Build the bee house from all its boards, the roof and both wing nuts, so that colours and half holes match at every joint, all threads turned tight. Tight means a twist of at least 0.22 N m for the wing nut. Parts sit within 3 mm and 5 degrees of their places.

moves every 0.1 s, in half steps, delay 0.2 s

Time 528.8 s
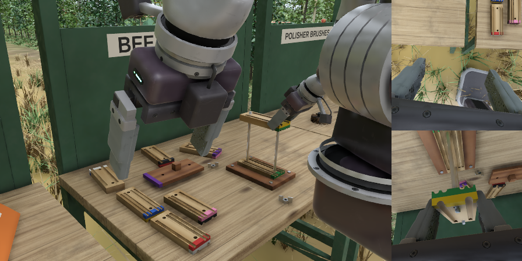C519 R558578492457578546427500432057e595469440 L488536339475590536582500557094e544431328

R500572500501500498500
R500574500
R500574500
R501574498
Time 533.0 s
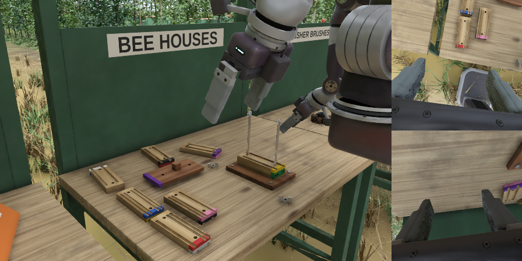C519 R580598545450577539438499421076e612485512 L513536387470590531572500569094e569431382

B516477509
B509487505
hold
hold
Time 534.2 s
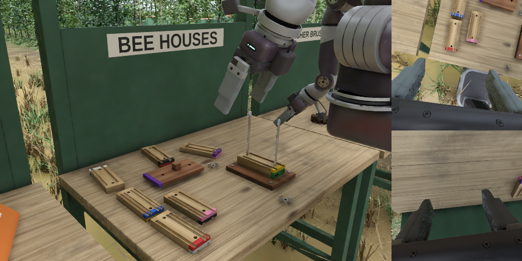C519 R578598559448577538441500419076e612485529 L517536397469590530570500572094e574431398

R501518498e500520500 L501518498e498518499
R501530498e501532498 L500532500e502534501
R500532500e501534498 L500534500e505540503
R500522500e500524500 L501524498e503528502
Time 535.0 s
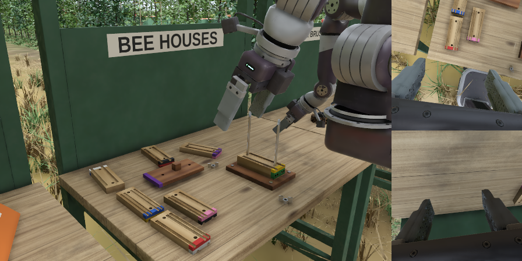C519 R578605558448576538441500419076e612492529 L517544397469590530570500572094e575438398

L500504493496506500500
L496510488491512499500
L491516480486520501500
L488520474481526500500
L486522473478528501500
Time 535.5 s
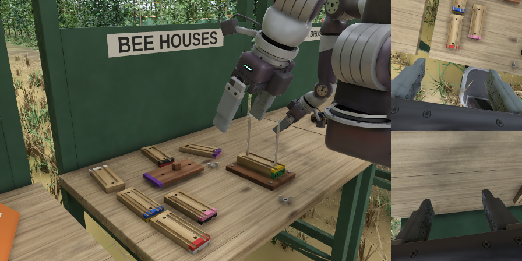C519 R578605558448576538441500419076e612492529 L516545396470591529573502568094e573438397

L483522473477530500500
L482522475478532501500
L480522476480532502500
L480522476480530502500
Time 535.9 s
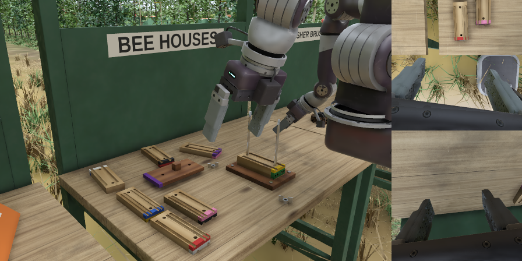C519 R578605558448576538441500419076e612492529 L513550391475595520586512550094e565439394

L479520478480530502497
L476520481480532502500
L474520482482532503500
L473520483482532503500
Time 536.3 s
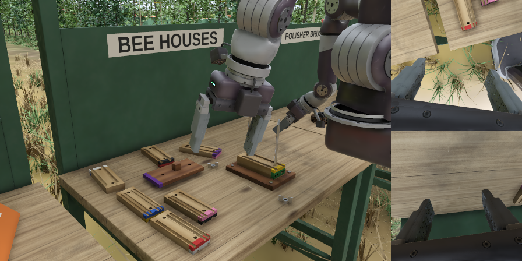C519 R578605558448576538441500419076e612492529 L508555386478597511595519525091e556441391

L473520486482532503500
L470520488484534504500
L470520491485534505496
L471520494485532505500
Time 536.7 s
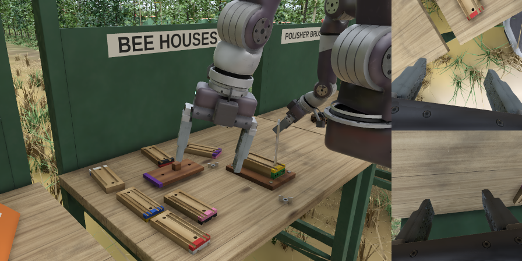C519 R578605558448576538441500419076e612492529 L502560383478598503598522498091e548444390

L468520495485532505500
L466520498484534507500
L467520501485534505500
L467520504487534506500
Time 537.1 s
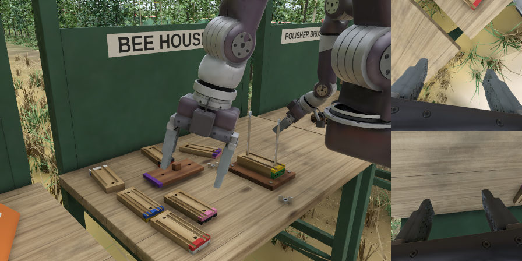C519 R578605558448576538441500419076e612492529 L494565381475597498593523470087e540448389

L468522506487534506496
L469522509487536506500
L468522514487534506500
L469522516489534507500
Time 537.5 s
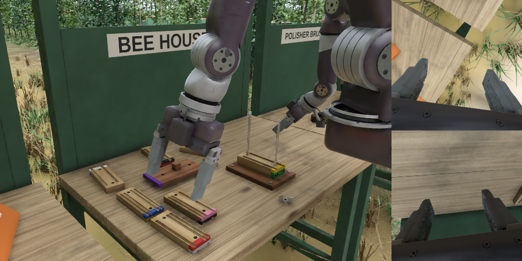C519 R578605558448576538441500419076e612492529 L486570382470595495580522445084e532452390

L468522518489536507500
L469522521490536508500
Re501500498 L471524525490534508497e467524508
L474524527491534506500
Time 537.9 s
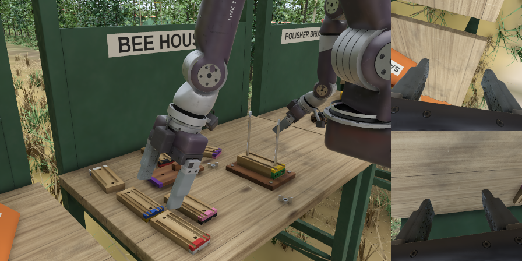C519 R578605558448577538441500419076e612492529 L479576386464593495561519423083e525457391

L473524528493536508495
L476526532492536509500
L476526535492536509500
L480526537493536508500
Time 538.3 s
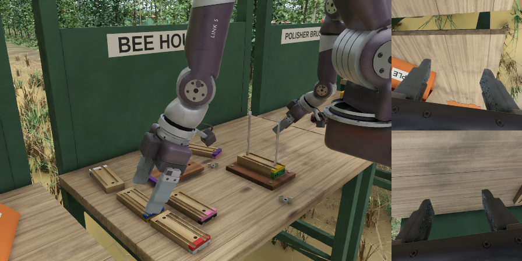C519 R578605558448576538441500419076e612492529 L472581392459591499537516408078e519463393

L483526539495536509500
L486526543495536511500
L488526542497536510497
L492528544495536509497
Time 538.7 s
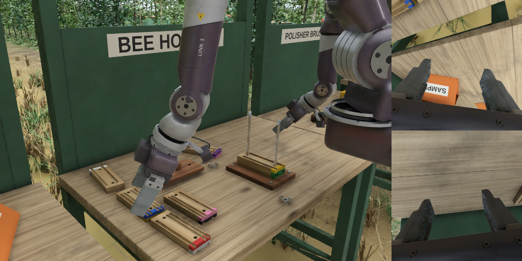C519 R578605558448577538441500419076e612492529 L467588400454588506509512401078e513470396

L492526547497536510500
L496526549498536511500
L499528551498536511500
L504528551499536509500
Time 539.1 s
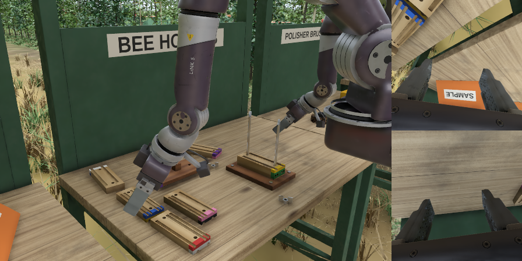C519 R578605558448577538441500419076e612492529 L464594410451585517481508402075e509477399

L508528552499536509500
L512528554501536510500
L515526556503536511500
L519526554503536511500
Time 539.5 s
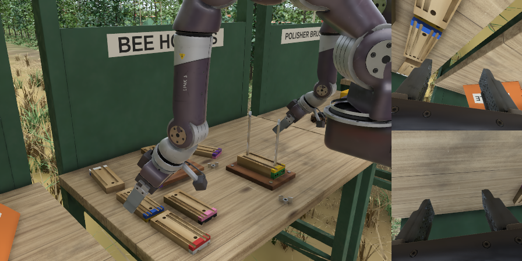C519 R578605558448577538441500419076e612492529 L465601422451582529454504411075e506485403

L520524552503534511500
L519518542502526508500
L517512527502518504500
L509506512502510504500
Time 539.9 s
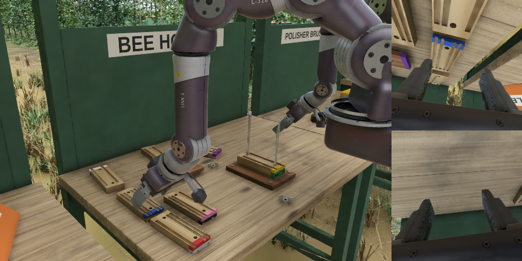C519 R578605558448577538441500419076e612492529 L468607434455578543432501427075e504494407

L503500502502502501500
hold
hold
hold
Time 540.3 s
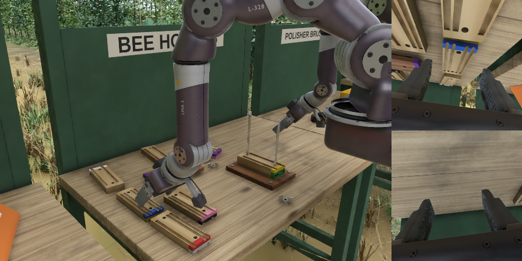C519 R578605558448576538441500419076e612492529 L470609438457576548426500433075e503496408

hold
L503498499
L503496499
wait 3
L499514502
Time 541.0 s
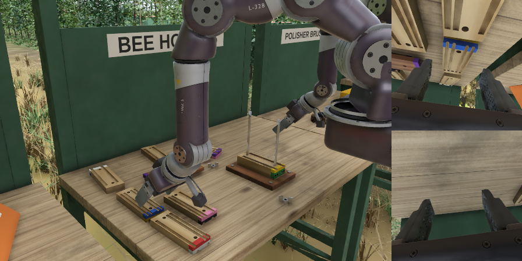C519 R578605558448576538441500419076e612492529 L470609438457576548426500433075e504496408

L494532506
L489546510
L487552513500502500500
L488542512
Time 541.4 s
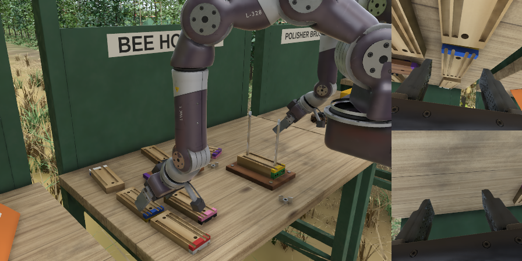C519 R578605558448576538441500419076e612492529 L469614439457576548426500433075e503500409

L493524508
L498510503
hold
hold
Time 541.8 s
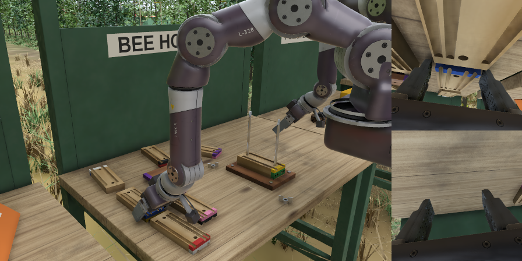C519 R578605558448577538441500419076e612492529 L466622441457576548425501434075e501509411

L503498499499500502460
L502498501499500502460
L500496500500500500460
L501496498500500500490
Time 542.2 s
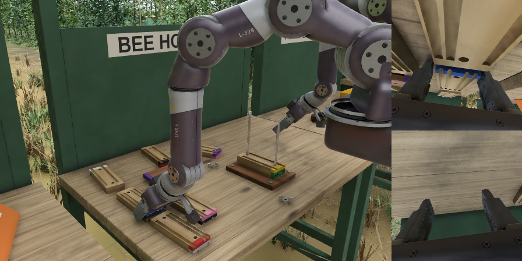C519 R578605558448576538441500419076e612492529 L466622442457576548425500433058e501510411

L501498498502500501490
L503498499502500501490
hold
hold
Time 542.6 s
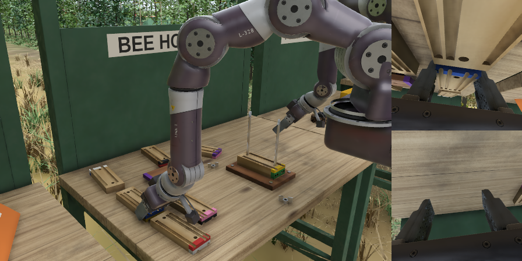C519 R578605558448576538441500419076e612492529 L466622442457576548425500433058e501510411

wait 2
L503480499
L509460505
L528444519
L549436532
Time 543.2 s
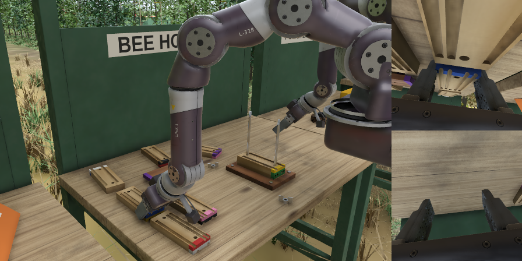C519 R578605558448577538441500419076e612492529 L467621442457576548425500433057e501508411

L562432537
L573436538
L579442536
L581446536501500498500
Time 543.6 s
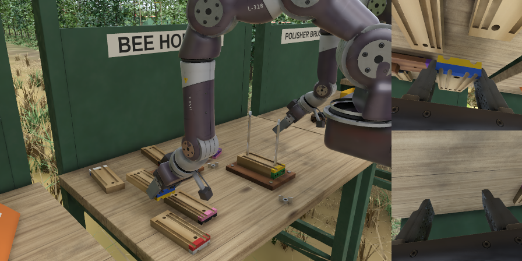C519 R578605558448577538441500419076e612492529 L476608447457576548426500433058e507495417

L584448535
L585450533500500500500
L588450532
L586452531
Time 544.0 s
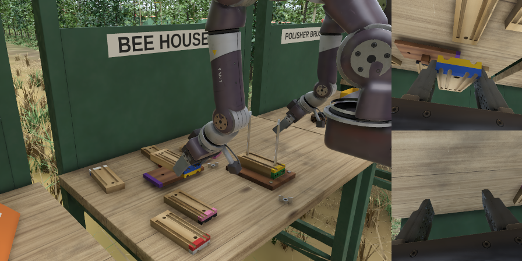C519 R578605558448576538441500419076e612492529 L493596455457577548426500433058e518482427

L587452530503498499500
L588450528
L588450528
L587450530
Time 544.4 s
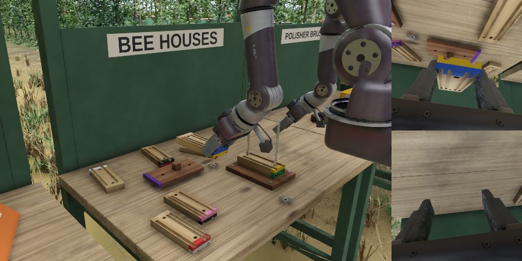C519 R578605559448576538441500419076e612492529 L512585462456576547427500432058e535472437

L584448528
L579448525
L561458519500502500500
L542472512
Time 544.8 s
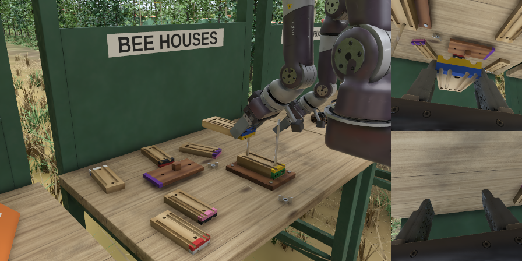C519 R578605559448576538441500419076e612492529 L531574467456576547427500432058e557461440

L522484506
hold
hold
hold
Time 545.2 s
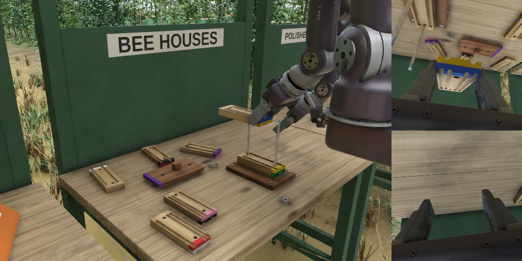C519 R578605559448576538441500419076e612492529 L541567470456576547427500432057e567455437

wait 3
L499498497
hold
hold
L512498507
L524496522
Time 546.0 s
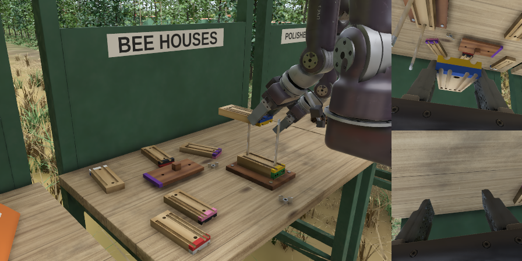C519 R578605559448576538441500419076e612492529 L541567471456576547427500432057e567454437

L541492541
L553490556500502500500
L559494564
L557502560
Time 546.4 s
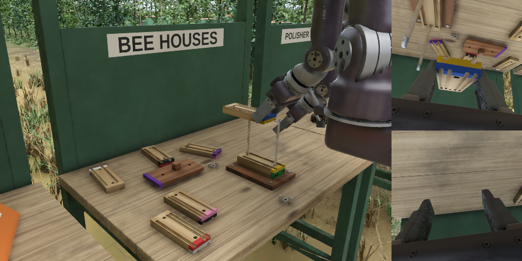C519 R578605558448576538441500419076e612492529 L546567476456576547427500432058e572454439

L545508546503502499500
L530508528
L514504511
hold
